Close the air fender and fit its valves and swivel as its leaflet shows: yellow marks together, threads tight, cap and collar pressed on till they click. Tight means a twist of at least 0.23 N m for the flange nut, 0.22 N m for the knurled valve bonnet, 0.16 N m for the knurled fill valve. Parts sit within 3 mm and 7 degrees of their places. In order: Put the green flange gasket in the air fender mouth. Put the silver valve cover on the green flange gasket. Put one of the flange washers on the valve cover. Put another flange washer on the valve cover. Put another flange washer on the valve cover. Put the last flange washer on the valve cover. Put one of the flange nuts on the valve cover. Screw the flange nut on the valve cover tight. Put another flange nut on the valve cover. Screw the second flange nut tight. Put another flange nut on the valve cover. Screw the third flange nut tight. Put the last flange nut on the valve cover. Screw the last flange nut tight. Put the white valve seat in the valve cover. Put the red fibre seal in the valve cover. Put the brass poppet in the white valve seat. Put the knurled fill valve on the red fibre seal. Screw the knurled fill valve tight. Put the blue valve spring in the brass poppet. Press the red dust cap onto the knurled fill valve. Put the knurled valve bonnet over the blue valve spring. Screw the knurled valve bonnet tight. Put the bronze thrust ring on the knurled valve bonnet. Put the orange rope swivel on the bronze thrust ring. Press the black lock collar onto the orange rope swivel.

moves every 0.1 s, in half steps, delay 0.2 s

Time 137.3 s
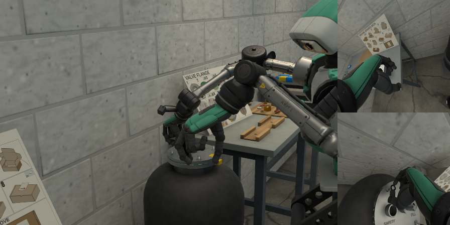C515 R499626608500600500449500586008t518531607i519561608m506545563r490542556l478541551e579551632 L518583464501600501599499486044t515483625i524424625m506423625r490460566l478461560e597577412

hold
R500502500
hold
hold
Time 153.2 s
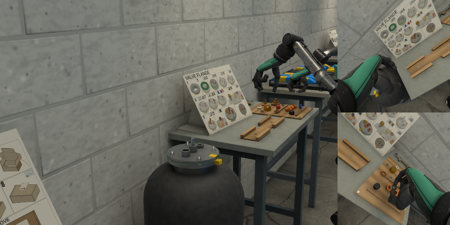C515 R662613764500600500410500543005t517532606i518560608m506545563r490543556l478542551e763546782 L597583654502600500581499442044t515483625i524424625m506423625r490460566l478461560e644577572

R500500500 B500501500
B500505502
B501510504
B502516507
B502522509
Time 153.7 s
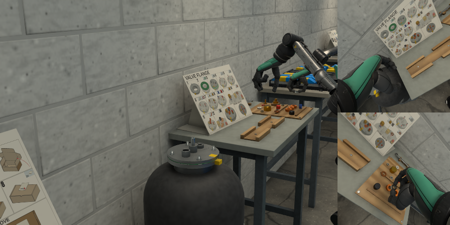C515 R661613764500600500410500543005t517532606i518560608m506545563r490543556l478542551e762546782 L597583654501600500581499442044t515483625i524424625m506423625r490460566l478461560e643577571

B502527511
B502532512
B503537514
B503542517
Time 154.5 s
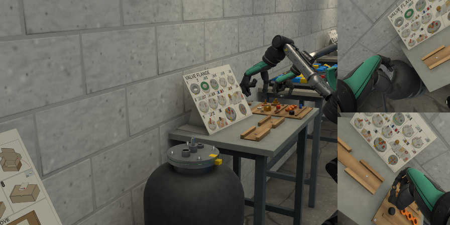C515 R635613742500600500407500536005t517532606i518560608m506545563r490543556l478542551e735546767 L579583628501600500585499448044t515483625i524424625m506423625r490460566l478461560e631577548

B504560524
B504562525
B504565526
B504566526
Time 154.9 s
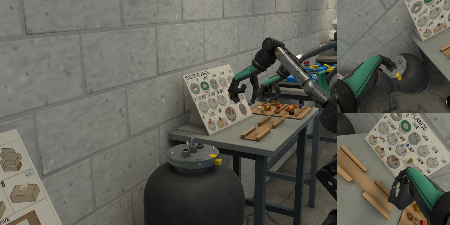C515 R613613720500600500405500530005t517532606i518560608m506545563r490543556l478542551e710546752 L564583603501600500589499454044t515483625i524424625m506423625r490460566l478461560e621577527

B505567526
B505567527
B505568527
B504568527
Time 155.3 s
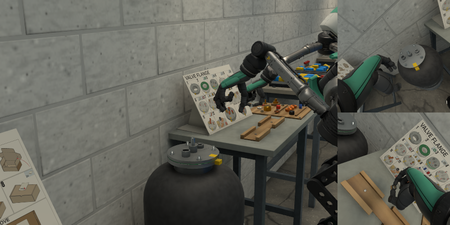C515 R588613693500600500403500523005t517532606i518560608m506545563r490543556l478542551e684546732 L549583572502600500592499460044t515483625i524424625m506423625r490460566l478461560e612577501

B504567527
B504565526
B505563525
B504560524
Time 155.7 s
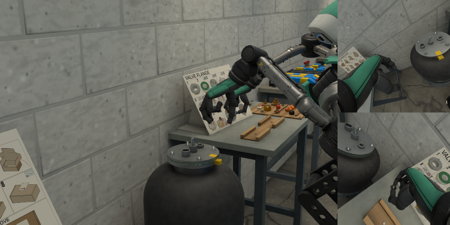C515 R565613664500600500401500515005t517532606i518560608m506545563r490543556l478542551e657546710 L535583540502600500595499468044t515483625i524424625m506423625r490460566l478461560e604577474

B504558523
B504555522
B504551521
B503547519
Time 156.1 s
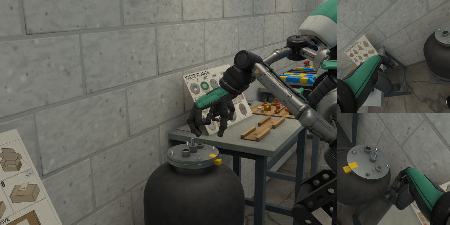C515 R547613636500600500400500509005t517532606i518560608m506545563r490543556l478542551e635546688 L525583510502600501597499474044t515483625i524424625m506423625r490460566l478461560e598577449

B503543517
B503538515
B503533513
B502529511
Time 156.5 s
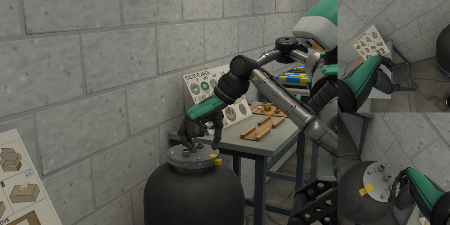C515 R534613612500600500400500503005t517532606i518560608m506545563r490543556l478542551e619546669 L519583485501600501598499480044t515483625i524424625m506423625r490460566l478461560e595577429

B502523509
B501517507
B501512505
B500507503
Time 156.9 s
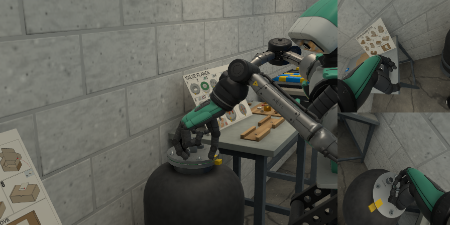C515 R526613598500600500400500500005t517532606i518560608m506545563r490543556l478542551e609546658 L516583470501600501599499483044t515483625i524424625m506423625r490460566l478461560e594577417

hold
hold
R502502502
R500522500
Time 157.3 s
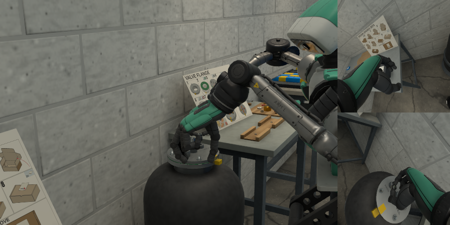C515 R524613593500600500400500499005t517532606i518560608m506545563r490543556l478542551e607546655 L515583466501600501599499484044t515483625i524424625m506423625r490460566l478461560e594577413

R499544496t499504498
R497560493
R497564495
R498552498
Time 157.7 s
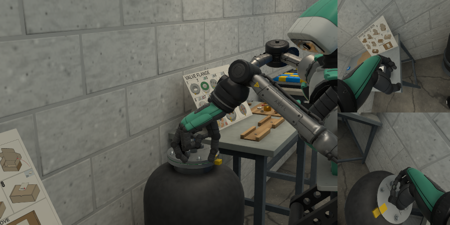C515 R524617594500600500400500499005t517532606i518560608m506545563r490543556l478542551e606548654 L516583466501600501599499484044t515483625i524424625m506423625r490460566l478461560e594577413

R500534498500500502500
R500518498
R500510500
hold
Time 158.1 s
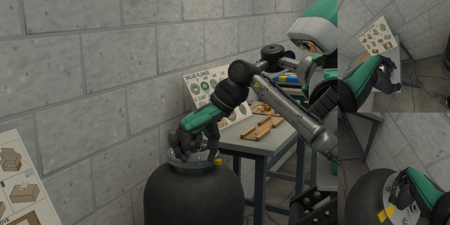C515 R524628593500600500400500499005t517532606i518560608m506545563r490543556l478542551e603553654 L515583467501600501599499484044t515483625i524424625m506423625r490460566l478461560e594577413

hold
R500500500
hold
hold
hold
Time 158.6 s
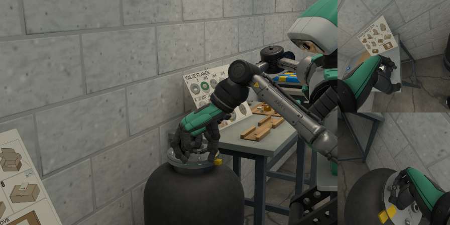C515 R524629593500600500400500499005t517532606i518560608m506545563r490543556l478542551e602553654 L516583467501600501599499484044t515483625i524424625m506423625r490460566l478461560e594577413

hold
hold
hold
R500500498
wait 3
R498506500
R498512498
R498514498
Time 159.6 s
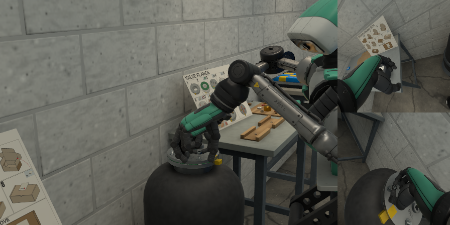C515 R524629593500600500400500499005t517532606i518560608m506545563r490543556l478542551e602554654 L516583467501600501599499484044t515483625i524424625m506423625r490460566l478461560e594577413

R500512500
R500508500
hold
hold
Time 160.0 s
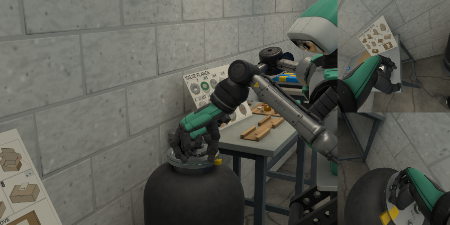C515 R523632592500600500400500499005t516532606i518560608m506545563r490543556l478542551e601555653 L515583467501600501599499484044t515483625i524424625m506423625r490460566l478461560e594577413

hold
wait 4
R503500496500544500500e471500482
R503500496500588500500
R503500496502608500500
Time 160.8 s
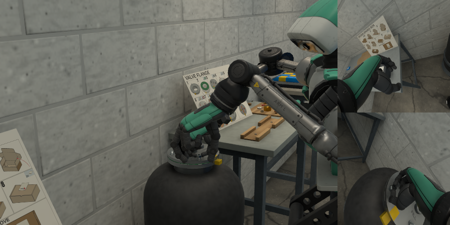C515 R523632592500600500400500501005t516532606i518560608m506545563r490543556l478542551e601555653 L516583467501600501599499484044t515483625i524424625m506423625r490460566l478461560e594577413

R502500498502610500500
R502500498502612500500
R500500498500612498500e431522427
R500500498500610498500e438510424
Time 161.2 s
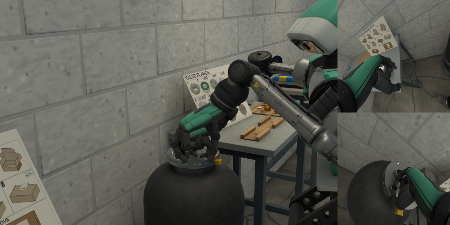C515 R523632592499600500428499569005t516532606i518560608m506545563r490543556l478542551e588557645 L515583467501600501599499484044t515483625i524424625m506423625r490460566l478461560e594577413

R500500498502610498500e444482422
R500500498502610498500e451462419
R498498498502612498500e463474429
R498498498500612500500
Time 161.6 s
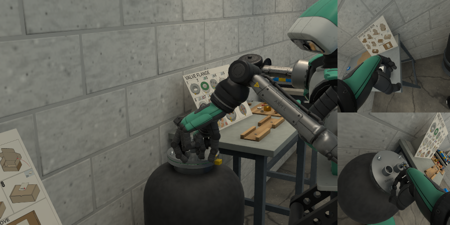C515 R524633592500600500498500600005t516532606i518560608m506545563r490543556l478542551e576559630 L516583467501600501599499484044t515483625i524424625m506423625r490460566l478461560e594577413

R498498500500612500500
R498498500500610500500t502504499i502492496
R500500500500610500500
R500500500500612500500
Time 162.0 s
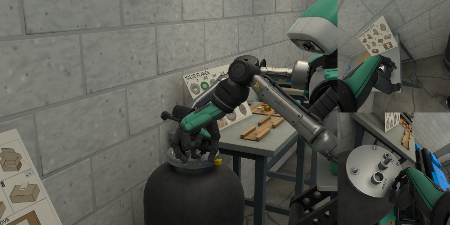C515 R524633592500600501570500572005t516532606i518560608m506545563r490543556l478542551e570559620 L516583467501600501599499484044t515483625i524424625m506423625r490460566l478461560e594577413

R498500502500604500500
R498498502500568500500
R499498504500528500500
hold
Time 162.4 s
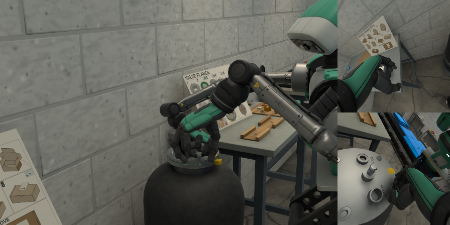C515 R524633592500600501600500507005t517532607i519560608m506545563r490543556l478542551e570565620 L516583466501600501599499484044t515483625i524424625m506423625r490460566l478461560e594577413

hold
R500500502498494500500t501504498i500495497
R500498502498486500500t500501499i500498499
R500498502500468500500t500499500i500501500
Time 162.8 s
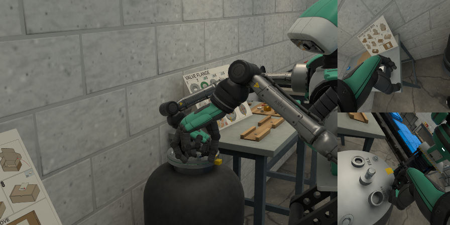C515 R524633592501600501600499501005t517532607i519560608m506545563r490543556l478542551e570566621 L516583466501600501599499484044t515483625i524424625m506423625r490460566l478461560e594577413

R500496502500450500500t500498500
R500494502500426500500t500497500i500502500e496474489
R500492500500410502500t500497500i500502500
R502492500500402502500t500496500i500505500m500500502r500499501l500499501
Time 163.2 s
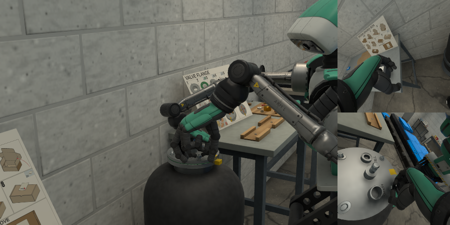C515 R524632592501600500596499528008t517530607i519562608m506545563r490543556l478542551e569565619 L515583467501600501599499484044t515483625i524424625m506423625r490460566l478461560e594577413

R502494500500400500500t500498500i499505500m500499506r500499502l501497503
R500494502500400500500i499503499m500498507r500498506l500499504
R500496500500400500500m500499507r500499504l501498504
R500498500500400500500m500500506r500498506l501499505
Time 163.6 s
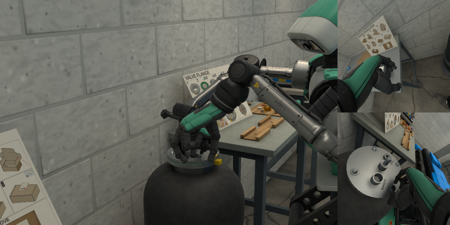C515 R524631592500600500554500584014t517527607i518566608m506544566r490542557l478540552e570558620 L516583467501600501599499484044t515483625i524424625m506423625r490460566l478461560e594577413

R502498500500400500500r500499505l501499504
R502498500500400500500t501501499l500500504e534460544
R500498500500400500500m500500501r500500502l500500502
R500498500500402500500r500500501
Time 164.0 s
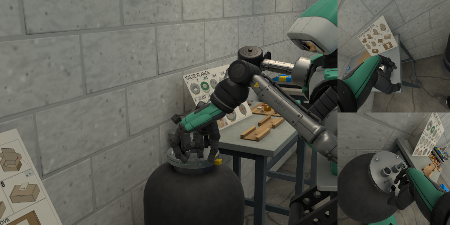C515 R523631592500600500485500599013t517527607i518567607m506543573r490540564l479539558e574551627 L516583467501600501599499484044t515483625i524424625m506423625r490460566l478461560e594577413

R500500502498402502500
R500500502498400502500
R500502500498400502500
R500504500498400500500
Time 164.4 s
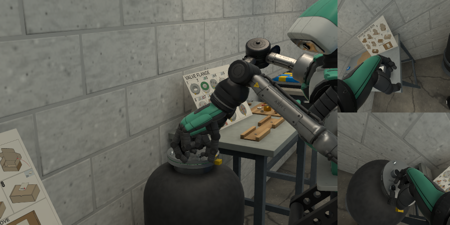C515 R523631592500600500424500565012t518528606i518567607m506543574r490540566l479539560e584545638 L515583466501600501599499484044t515483625i524424625m506423625r490460566l478461560e594577413

R500504500498408500500e562522555
R500502502498440502500
hold
hold
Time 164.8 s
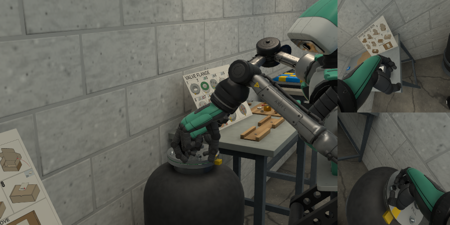C515 R524631592500600500400500503012t518528606i518567607m506543574r490540566l479539560e597545649 L516583467501600501599499484044t515483625i524424625m506423625r490460566l478461560e594577413

hold
hold
hold
R499500504
R499502504
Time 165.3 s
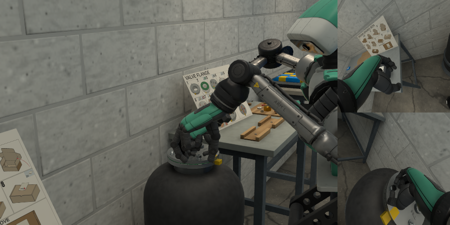C515 R523631592500600499400500499012t518528606i518567607m506543574r490540566l479539560e599547651 L516583466501600501599499484044t515483625i524424625m506423625r490460566l478461560e594578413

hold
R500500500
hold
hold
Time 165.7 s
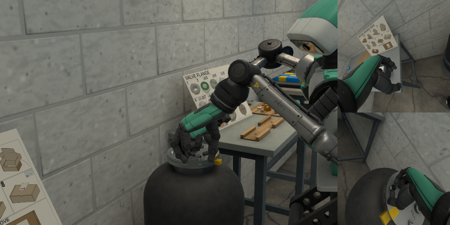C515 R523632592500600499400500499012t518528606i518567607m506543574r490540566l479539560e600547651 L516583467501600501599499484044t515483625i524424625m506423625r490460566l478461560e594578413

Rt500505500i500496500
hold
Ri500496500
Ri501495500
Rt500501500
Rt500501500i501495500
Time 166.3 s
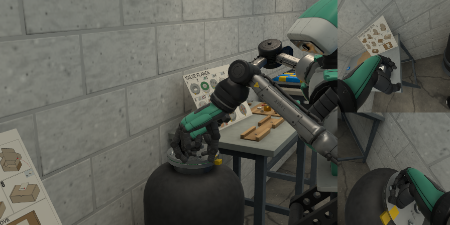C515 R523632592500600499400500499006t518532606i518563607m506543574r490540566l479539560e600547651 L516583467501600501599499484044t515483625i524424625m506423625r490460566l478461560e594577413

Rt500498500i500499500
Rt500501499i500498499m500500499r500500499l500500499
Rt500504498i500496497m500500497r500500497l501500497
Ri501494497
Rm500500497r500500497l501501497
Rt501505498i502493497m500500497r500500497l501501497
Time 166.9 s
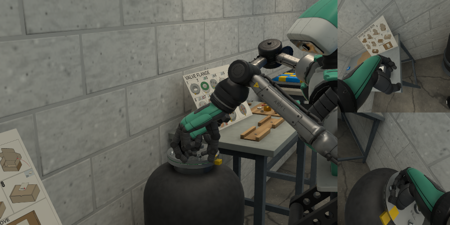C515 R523632592500600499400500499005t517532606i518561608m506543573r490540565l479539559e600547651 L515583467501600501599499484044t515483625i524424625m506423625r490460566l478461560e594578413

R502500500500522500500i501493497m500500497
R502500500502564500500m500500497r500500497l500500498
R502502500502598500500m500500497r500501497l500500498
R500502500502610500500
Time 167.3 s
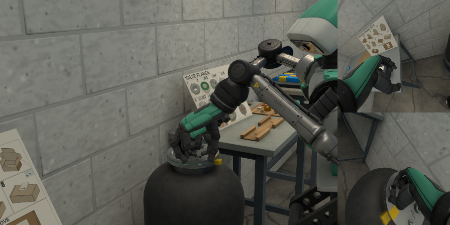C515 R523632592500600499400500504004t518533606i519560608m506543569r490540561l479540555e599547651 L516583467501600501599499484044t515483625i524424625m506423625r490460566l478461560e594577413

R500500500502612500500m500500497r500501498l500501498
R500502500502612500500
R500502500500610500500m500501498r499501498
R500502500500610500500e448526435
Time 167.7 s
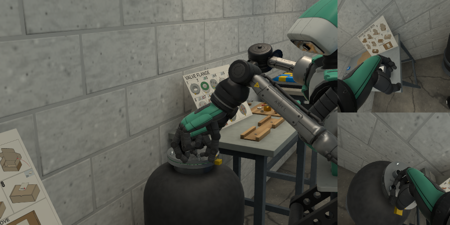C515 R523631592499600500428500570004t518533606i518560608m506544566r490541558l479540553e585551641 L516583466501600501599499484044t515483625i524424625m506423625r490460566l478461560e594577413

R500502500502612498500t500506497m500501499l500501499e453508429
R500502500502612498500e459494429
R498502502500612500500
R498500502500610500500
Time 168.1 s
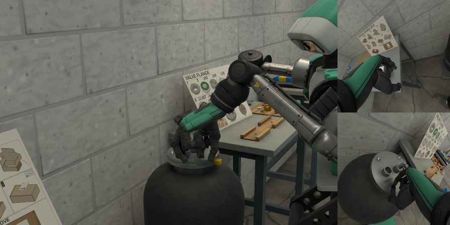C515 R524632592499600500498500600005t518532606i518560608m506544564r490542556l478541551e574555628 L516583467501600501599499484044t515483625i524424625m506423625r490460566l478461560e594577413

R498502502500610500500
R498502502500610500500e489530482
R500502502500612500500
R500502502500612500500
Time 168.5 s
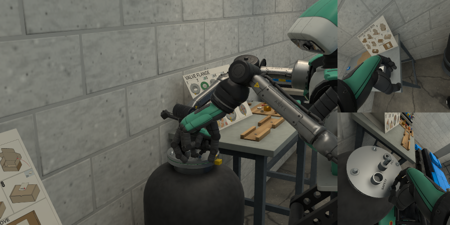C515 R524632592500600501569500572005t517533606i518560608m506545563r490542556l478542551e570559619 L516583466501600501599499484044t515483625i524424625m506423625r490460566l478461560e594577413

R500502502500588500500
R499500504500546500500
hold
hold
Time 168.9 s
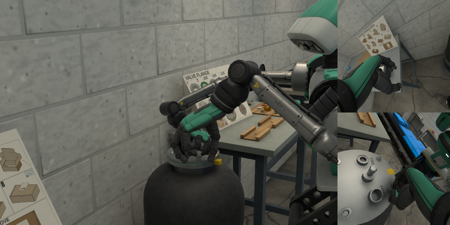C515 R523632592500600501600500507005t517533606i518560608m506545563r490542556l478542551e570564620 L515583466501600501599499484044t515483625i524424625m506423625r490460566l478461560e594577413

R500500502500496500500t501504498i501495497r500501500
R500500502500486500500t500501499i500498499
R499500504500468500500t500499500i500501500r500499500
R500498502498448500500t500498500r500499500
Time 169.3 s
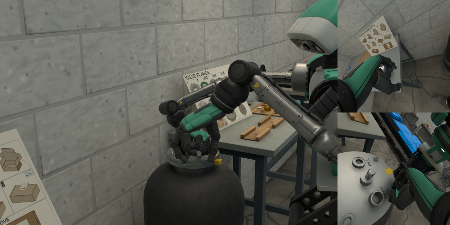C515 R523632592501600501600499502005t517533606i518560608m506545563r490542556l478542551e570564620 L516583466501600501599499484044t515483625i524424625m506423625r490460566l478461560e594577413

R500496500498426500500t500497500i500503500
R502494500500410502500t500497500i500503500
R502494500500402502500t500496500i499505500m500499502r500500502l500499501
R502494500500400500500m500499506r500500504l500499504
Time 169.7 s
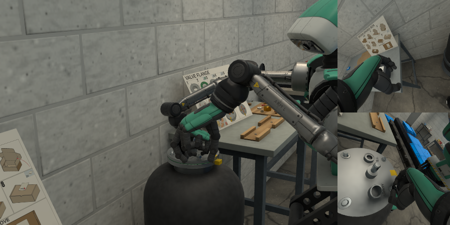C515 R523631592500600501593499537007t517531606i518562608m506545563r490541556l478542551e569562619 L515583467501600501599499484044t515483625i524424625m506423625r490460566l478461560e594577413

R500496500500400500500r500499503l500499503
R500498502500400500500t501500500m500500506r500499506l501499505e516460524
R500498502500400500500i500500499m500500505l500500503
R502498500500402500500m500500504r500500504l500500503
